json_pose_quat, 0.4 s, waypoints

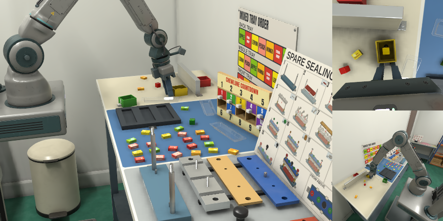R 566 111 14, 21 3 -98, 14 -99 0, 20. Base. Camera 205 -1472 558, 20 91 -36, 97 -22 -3
{"arm": {"position": [0.566, 0.111, 0.014], "rotation": [0.008, -0.992, -0.069, -0.106], "gripper": 0.020}, "base": [0.000, 0.000, 0.000]}

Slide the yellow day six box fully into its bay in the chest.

{"arm": {"position": [0.566, 0.110, 0.014], "gripper": 0.015}}
